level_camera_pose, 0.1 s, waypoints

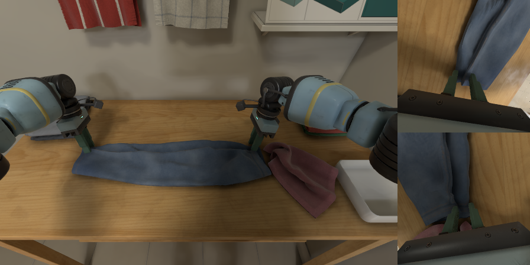R 192 494 437, -15 98 -14, -4 13 99, 24. L -379 490 423, 15 96 -25, 19 -28 -94, 27. Base. Head 0 45. Camera 521, 0 71 71, 100 0 0
R548623359485598486496513599024 L405622356515596475519472406027 B500500500 E500500

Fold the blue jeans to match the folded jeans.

R548624359485598487497513599028 L405623356515596476519473406032 E500496
